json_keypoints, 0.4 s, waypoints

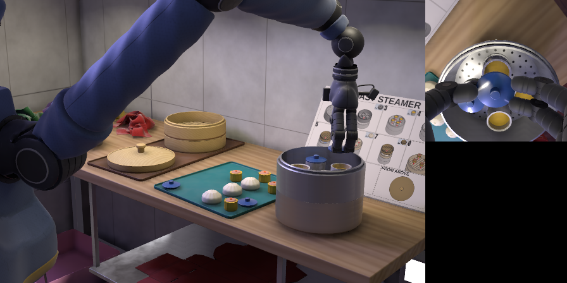R 461 -821 1008, -1 2 -100, -94 -33 0, 40, tips 0 -35 159, 15 28 159, -15 28 160. Base. Camera -1017 -1061 1455, 89 35 -28, 37 -93 0
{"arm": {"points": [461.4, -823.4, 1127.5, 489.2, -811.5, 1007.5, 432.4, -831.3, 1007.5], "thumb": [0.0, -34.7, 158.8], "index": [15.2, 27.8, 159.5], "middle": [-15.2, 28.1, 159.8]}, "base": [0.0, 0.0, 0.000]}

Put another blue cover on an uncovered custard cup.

{"arm": {"points": [460.7, -830.8, 1126.6, 481.7, -822.5, 1006.5, 438.1, -837.7, 1006.7], "thumb": [0.0, -31.3, 157.4], "index": [15.2, 25.0, 158.6], "middle": [-15.2, 25.2, 158.9]}, "base": [0.2, 0.2, 0.000]}
